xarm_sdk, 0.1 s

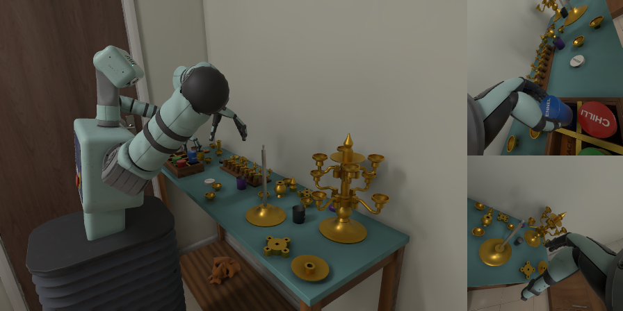R 359 -195 335, 0 -1 -100, 82 -57 1, 81, tips 13 -10 103, 18 89 104, 3 90 105. L 469 397 108, 0 0 -100, -71 71 0, 42, tips 13 -10 105, 18 -65 105, 3 -65 105. Base. Camera -51 -950 580, 46 82 -33, 86 -51 -6
right.set_servo_cartesian([359.3, -194.7, 334.8, 179.6, 0.1, 54.9])
right.set_gripper_position(850)
right.move_thumb(12.6, -10.3, 103.3)
right.move_index(17.8, 89.0, 104.3)
right.move_middle(3.4, 89.6, 105.3)
left.set_servo_cartesian([469.2, 397.4, 108.2, -180.0, 0.1, -134.8])
left.set_gripper_position(446)
left.move_thumb(12.5, -10.0, 104.6)
left.move_index(17.6, -64.9, 105.0)
left.move_middle(2.8, -64.8, 104.9)
base.move(0.0, 0.0, 0.0)

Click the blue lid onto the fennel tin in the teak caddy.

right.set_servo_cartesian([359.5, -194.6, 334.7, 179.7, 0.1, 54.9])
left.set_servo_cartesian([469.3, 397.1, 101.3, -180.0, 0.1, -134.9])
left.set_gripper_position(286)
left.move_thumb(13.9, -33.1, 100.7)
left.move_index(17.0, -50.3, 102.3)
left.move_middle(3.9, -56.0, 103.2)
